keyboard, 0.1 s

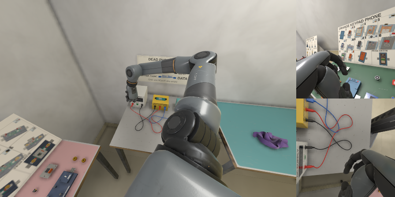R -142 459 553, -59 70 42, 40 69 -60, 8, tips 18 29 107, 25 63 109, 6 44 75, -13 40 66. L -493 535 -263, -38 92 7, 73 25 64, 8, tips 18 -29 108, 25 -64 109, 6 -43 75, -13 -40 66. Base. Head -56 41. Camera 699, 0 65 76, 100 0 0

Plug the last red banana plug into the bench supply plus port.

-
